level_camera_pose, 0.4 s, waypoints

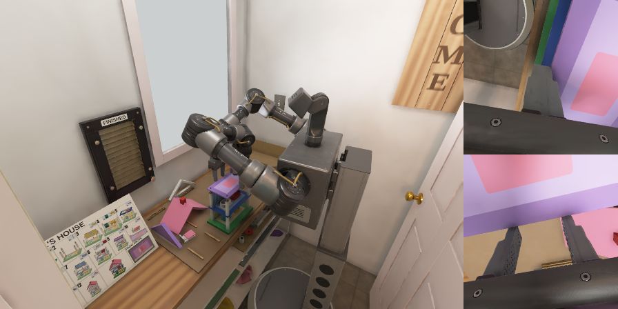R -75 677 994, 0 100 0, -59 0 -81, 49. L 45 676 906, 2 100 -2, -82 2 58, 0. Base. Camera 924, -1 48 88, 100 1 0
R481669498500600500441500419049 L511669476502600498418502558000 B500500500

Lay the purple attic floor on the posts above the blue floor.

R482672498501600499442500419048 L510671477501600499418501558000
